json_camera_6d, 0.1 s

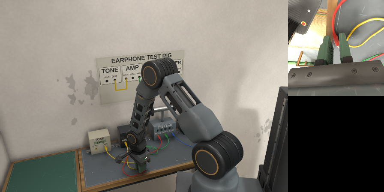R -14 337 1057, 9 90 42, -60 -29 75, 16. Base. Camera 1526, -3 -92 -38
{"arm": {"position": [-0.014, 0.337, 1.057], "rotation": [-0.795, 0.323, -0.513, -0.599, -0.288, 0.747], "gripper": 0.016}, "base": [0.000, 0.000, 0.000]}

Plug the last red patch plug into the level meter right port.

{"arm": {"position": [-0.014, 0.354, 1.063], "rotation": [-0.792, 0.325, -0.517, -0.603, -0.289, 0.743], "gripper": 0.014}, "base": [0.000, 0.000, 0.000]}
